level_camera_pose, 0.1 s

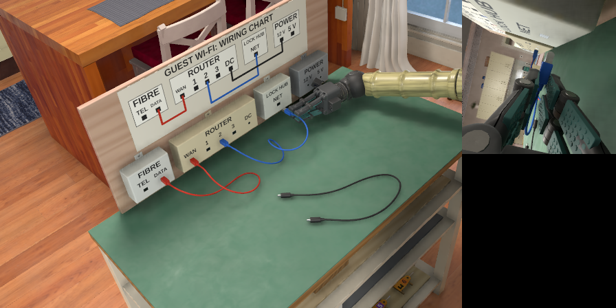R 84 908 1229, -86 1 -51, 1 100 1, 12. Camera 970, -9 64 76, 99 13 0
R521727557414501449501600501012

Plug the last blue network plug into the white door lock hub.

R520726558414501448501600501000
